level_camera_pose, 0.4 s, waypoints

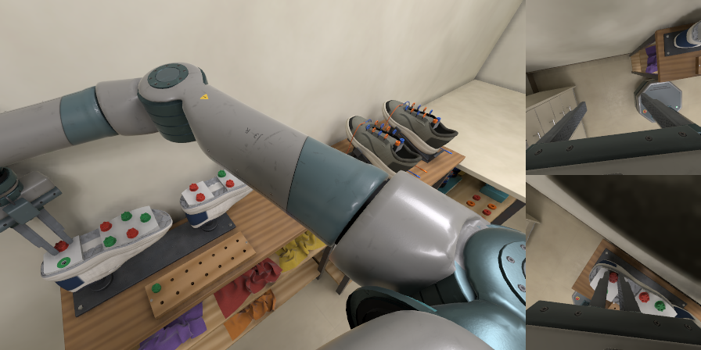R -457 476 273, 0 100 0, 48 0 88, 20. L -647 358 -64, 0 100 0, 83 0 55, 128. Base. Head -33 44. Camera 654, 0 69 72, 100 0 0
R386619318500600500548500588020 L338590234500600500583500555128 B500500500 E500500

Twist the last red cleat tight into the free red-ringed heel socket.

R386619318500600500599500516000
